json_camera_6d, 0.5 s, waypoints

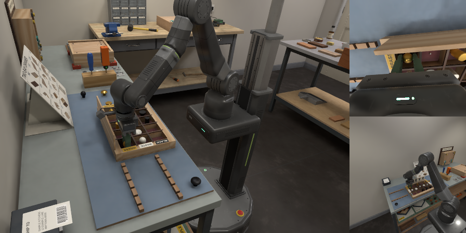R -189 103 994, -6 85 52, -42 -49 76, 27. Base. Camera 660, 6 -85 -52
{"arm": {"position": [-0.189, 0.103, 0.994], "rotation": [-0.906, 0.173, -0.385, -0.418, -0.495, 0.762], "gripper": 0.027}, "base": [0.000, 0.000, 0.000]}

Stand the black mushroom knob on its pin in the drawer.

{"arm": {"position": [-0.188, 0.092, 0.986], "rotation": [-0.906, 0.171, -0.386, -0.418, -0.495, 0.762], "gripper": 0.042}, "base": [0.000, 0.000, 0.000]}
